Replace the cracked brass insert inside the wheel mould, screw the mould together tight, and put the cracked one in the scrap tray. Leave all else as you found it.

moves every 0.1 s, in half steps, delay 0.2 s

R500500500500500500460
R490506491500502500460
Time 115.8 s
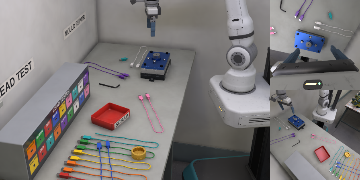C530 R519673700500600500489500599110e594582656

R474516478500508500460
R454530460500514500460
R437542444500518500460
R425552433500522500460
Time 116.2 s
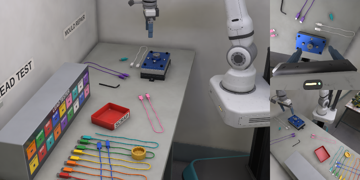C530 R515675697500600500493500600090e592583656

R419556427500524500460
R417556427500524500460
R417556427500524500463
R417556425500524502500
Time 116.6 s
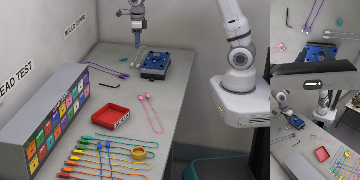C530 R500686683500600501508499600054e580586656

R417556425500524502500
R417556427498524501500
R417558427498524500500
R420554430500522500500
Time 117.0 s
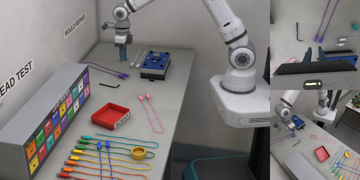C530 R482698668500600501526499597022e565594653

R427550435500522502500
R442538449500518502500
R459528466500512502500
R476514480500506502500
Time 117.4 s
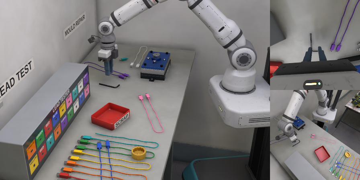C530 R467709654501600500541500591022e549605648

hold
hold
hold
R500500500
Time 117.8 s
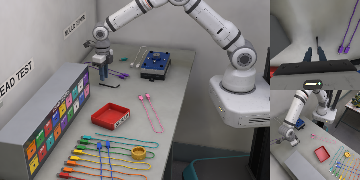C530 R462712650500600500545500590022e544610646

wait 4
R519514498500502500497
R538530497
R540544495
R528548496
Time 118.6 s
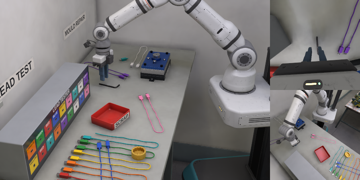C530 R463713650500600500545500589019e545609646

R515542499
R506526499
R502512500
R500506500
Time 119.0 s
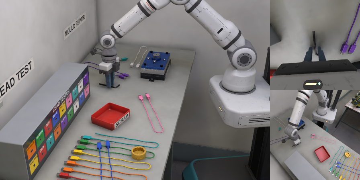C530 R469722649500600500545500589019e545609646

hold
hold
R500502500500502500481
R500500500
R500498500
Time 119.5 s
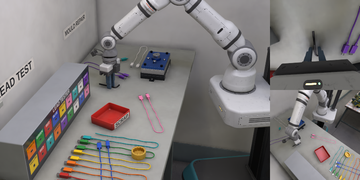C530 R470723649500600500545500589019e545609646

hold
hold
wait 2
R500474500
R502448500
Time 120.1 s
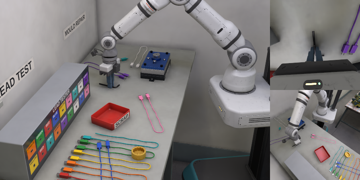C530 R470722649500600500546500589006e545609646

R507428506
R520426513
R546436531
R572448550
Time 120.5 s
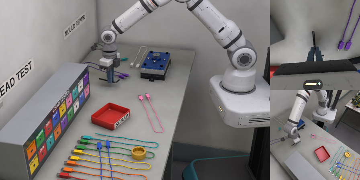C530 R470714650499600500546500589006e549605646

R593460565
R603466570500502498500
R609468571
R608468573500502498500
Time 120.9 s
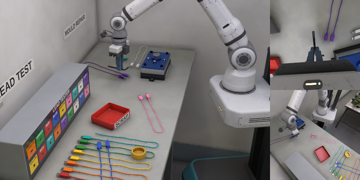C530 R483702659499600500546501589006e562595649

R608468575
R608470575500502498500
R608470573
R606470572500502498500
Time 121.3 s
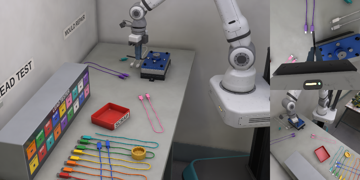C530 R505696674499600500547500588006e580586653

R604472572
R597480568500502500500
R572506550
R546530531
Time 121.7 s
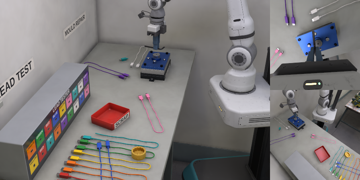C530 R527690689500600500548501588006e597581653

R521544515
R507542506
R501526502
R500510500
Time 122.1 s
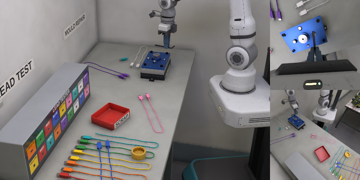C530 R538693697500600499549501587006e600581654

hold
hold
hold
hold
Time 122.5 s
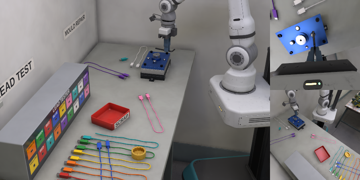C530 R539698697500600500549500587006e598581656

hold
R509518506500502500500
R516534510
R515540508
R505532503
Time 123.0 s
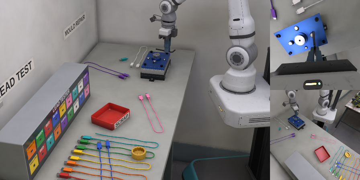C530 R540700698500600500550500587006e598581656

R500520500
R500506500
hold
hold
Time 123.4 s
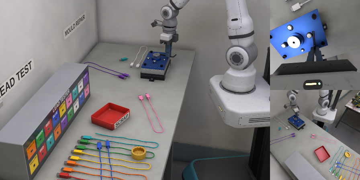C530 R541706698500600500550500587006e595582659

R500500500500500500512
hold
hold
hold
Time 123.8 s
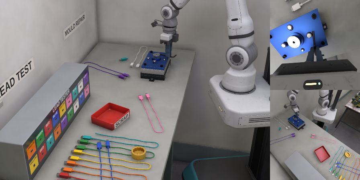C530 R541706698500600500550500587012e595582659

hold
R511498498
R524498495
R529498492
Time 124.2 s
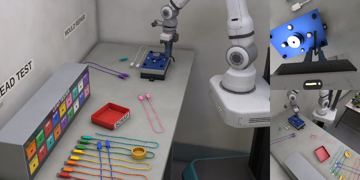C530 R541706698500600500550500587018e595582659

R523500491
R512500493
R505502497
R500512500
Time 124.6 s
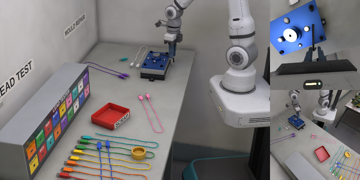C530 R546706697500600500550500587018e598581657

R498520500
R498518501
R498512501
R498506501
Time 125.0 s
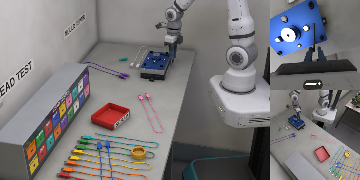C530 R546708697500600500550500587018e597582658

R498504501
hold
R500500500
hold
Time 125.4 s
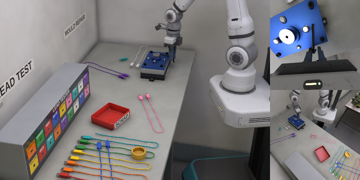C530 R546710697500600500550500587018e596582659

hold
hold
R500500500500500500482
hold
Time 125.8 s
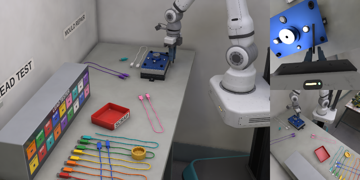C530 R546710697500600500550500587018e595582659

hold
hold
hold
hold
